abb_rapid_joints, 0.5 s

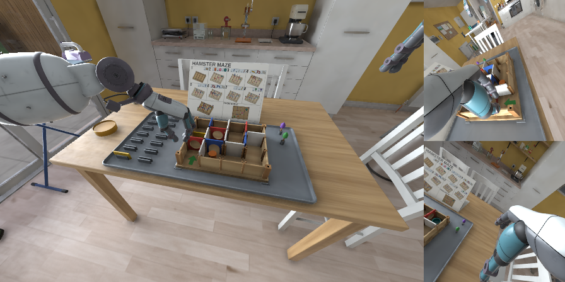R joints 127 67 -56 113 -102 95 -138, 693 -350 367, 0 0 -100, 100 0 0, 119, tips 21 -14 152, 30 130 154, 6 130 155. L joints 127 71 -88 120 108 -53 -24, 631 212 134, 2 -8 -100, -37 93 -8, 14, tips 21 -41 153, 29 -75 155, 6 -75 155. Torso joints 272. Base. Head 12 42. Camera 262 18 477, 73 15 -67, 21 -98 0
T_ROB_R: MoveAbsJ [127.3,66.9,-56.1,113.4,-102.4,95.2,-138.1], vmax, fine, tool0;
T_ROB_R: g_MoveTo 119.0;
T_ROB_R: Set_thumb [21.3,-13.6,151.9];
T_ROB_R: Set_index [29.9,129.6,153.6];
T_ROB_R: Set_middle [5.7,130.3,154.5];
T_ROB_L: MoveAbsJ [126.7,71.4,-87.8,120.4,107.6,-53.4,-24.5], vmax, fine, tool0;
T_ROB_L: g_MoveTo 13.9;
T_ROB_L: Set_thumb [20.9,-40.7,153.3];
T_ROB_L: Set_index [29.5,-74.6,154.6];
T_ROB_L: Set_middle [5.5,-75.5,154.6];
Set_torso [271.6];
Set_base [0.0,0.0,0.0];
Set_head [12.0,42.1];

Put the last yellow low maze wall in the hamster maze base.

T_ROB_R: MoveAbsJ [127.4,66.8,-56.1,113.4,-102.4,95.2,-138.1], vmax, fine, tool0;
T_ROB_L: MoveAbsJ [126.3,81.9,-87.0,125.5,95.3,-51.8,-5.3], vmax, fine, tool0;
T_ROB_L: Set_thumb [21.1,-40.8,153.4];
T_ROB_L: Set_index [29.5,-75.6,154.6];
T_ROB_L: Set_middle [5.6,-75.7,154.9];
Set_base [0.1,0.0,0.0];
